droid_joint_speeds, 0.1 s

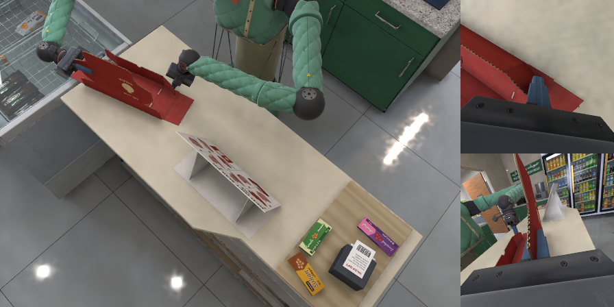R joints 77 66 -83 90 -3 71 -94, 778 -345 168, -9 100 0, 99 9 -4, 2. L joints 98 31 -102 125 -99 59 -67, 593 -80 45, 12 -36 -93, -25 89 -38, 0. Torso joints 606. Base. Camera 1377 580 1499, -39 -18 -90, -51 86 5

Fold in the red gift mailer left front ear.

[0.00, 0.00, 0.00, 0.00, 0.00, 0.00, 0.00, 1.00, -0.07, -0.22, 0.08, -0.55, 0.69, 0.19, -0.78, 1.00, 0.000, 0.000, 0.000, 0.00]
